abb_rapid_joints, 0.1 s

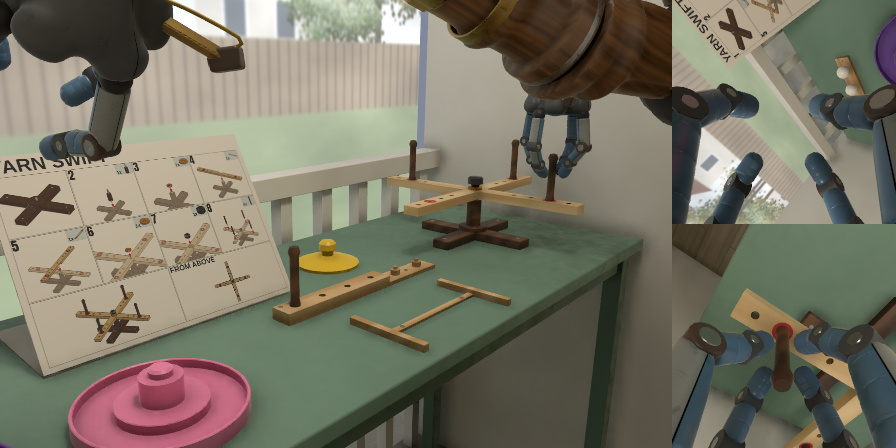R joints -42 -9 82 111 10 -109 -20, 383 -561 182, 1 0 -100, 96 -27 1, 34, tips 0 -27 179, 27 0 179, 0 27 179, -27 0 179. L joints 71 -24 -21 138 34 -80 -42, 504 419 357, 81 0 -58, -57 -14 -81, 70, tips 0 45 179, 45 0 179, 0 -45 179, -45 0 179. Torso joints 632. Base. Camera -20 666 382, 60 -76 -25, -79 -62 0
T_ROB_R: MoveAbsJ [-42.0,-9.1,81.7,111.0,9.8,-109.1,-20.5], vmax, fine, tool0;
T_ROB_R: g_MoveTo 33.8;
T_ROB_R: Set_thumb [0.0,-26.8,179.2];
T_ROB_R: Set_index [26.7,-0.2,179.3];
T_ROB_R: Set_middle [0.2,26.6,179.3];
T_ROB_R: Set_ring [-26.9,-0.1,179.3];
T_ROB_L: MoveAbsJ [71.4,-23.7,-20.8,137.5,34.3,-80.2,-41.6], vmax, fine, tool0;
T_ROB_L: g_MoveTo 69.5;
T_ROB_L: Set_thumb [0.0,44.6,178.9];
T_ROB_L: Set_index [44.7,0.0,179.1];
T_ROB_L: Set_middle [0.0,-44.5,178.8];
T_ROB_L: Set_ring [-44.6,0.0,178.9];
Set_torso [631.6];
Set_base [0.0,0.0,0.0];

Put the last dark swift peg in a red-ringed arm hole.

T_ROB_R: MoveAbsJ [-36.9,-13.9,74.1,117.7,13.4,-107.9,-15.4], vmax, fine, tool0;
T_ROB_R: g_MoveTo 34.5;
T_ROB_R: Set_thumb [0.0,-26.9,179.2];
T_ROB_R: Set_index [26.7,-0.2,179.5];
T_ROB_R: Set_middle [0.2,27.2,179.6];
T_ROB_R: Set_ring [-26.8,-0.1,179.5];
T_ROB_L: MoveAbsJ [71.4,-23.8,-20.7,137.6,34.4,-80.3,-41.7], vmax, fine, tool0;
T_ROB_L: g_MoveTo 69.8;
T_ROB_L: Set_thumb [0.0,45.1,179.5];
T_ROB_L: Set_index [44.5,0.0,179.2];
T_ROB_L: Set_middle [0.0,-44.9,179.3];
T_ROB_L: Set_ring [-44.9,0.0,179.3];
Set_base [0.0,0.1,0.0];
